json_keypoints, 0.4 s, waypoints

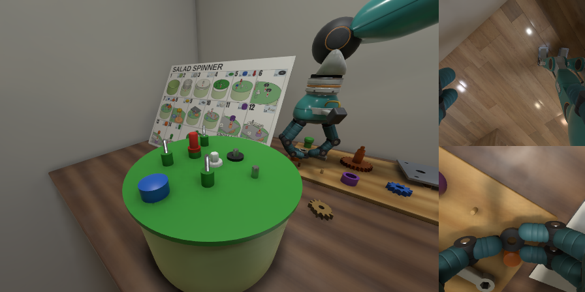R 458 -302 43, 0 1 -100, 32 95 1, 14, tips 0 -17 129, 12 14 131, -12 14 131. L 234 419 302, 1 0 -100, -1 -100 0, 112, tips 0 65 146, 12 -64 147, -12 -64 147. Base. Head -14 24. Camera 198 -22 215, 89 -22 -41, -24 -97 0
{"right": {"points": [457.6, -303.1, 163.2, 452.4, -318.2, 43.0, 463.4, -285.6, 43.4], "thumb": [0.0, -17.5, 129.2], "index": [11.5, 14.0, 130.9], "middle": [-11.5, 14.3, 130.9]}, "left": {"points": [232.1, 418.8, 421.8, 233.2, 353.1, 301.5, 234.2, 485.5, 302.0], "thumb": [0.0, 65.5, 145.8], "index": [11.5, -63.9, 146.9], "middle": [-11.5, -64.1, 146.8]}, "base": [0.0, 0.0, 0.000], "head": [-0.244, 0.421]}

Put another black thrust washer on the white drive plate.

{"right": {"points": [370.0, -268.9, 221.9, 369.6, -278.3, 101.9, 369.9, -258.3, 102.0], "thumb": [0.0, -15.0, 127.6], "index": [11.5, 11.0, 129.6], "middle": [-11.5, 11.2, 129.6]}, "left": {"points": [231.5, 418.7, 421.9, 232.7, 353.0, 301.7, 233.7, 485.4, 302.2], "thumb": [0.0, 66.4, 146.0], "index": [11.5, -64.3, 147.1], "middle": [-11.5, -64.5, 146.9]}, "base": [-0.1, 0.1, 0.000]}
